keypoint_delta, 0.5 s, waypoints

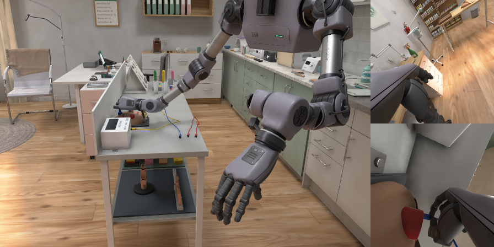R -368 459 1617, -58 22 79, -81 -26 -52, 0, tips 14 40 107, 21 53 111, 5 45 63, -12 43 56, -28 40 51. L 119 375 556, 0 100 0, 84 0 55, 96, tips 15 12 123, 26 -105 124, 5 -106 125, -16 -106 122, -40 -102 103. Base. Camera 559, 0 33 94, 100 -1 0

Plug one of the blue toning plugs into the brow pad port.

R502504500501500501501501500t504515491i499482487m500500500r500499501l500499501 L502500499501500500501500500 B500500500
